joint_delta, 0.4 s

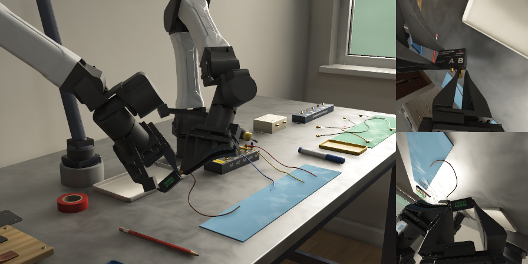R joints 49 -3 129 20 61 -98, 276 14 70, -5 68 -73, -43 -68 -60, 44. L joints 26 -11 136 29 62 50, 257 84 71, 15 -59 -80, -26 75 -60, 14. Camera 920 -605 417, -65 71 -27, 74 67 0

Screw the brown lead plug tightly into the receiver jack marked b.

R500500500500500500490 L537648302795609829500
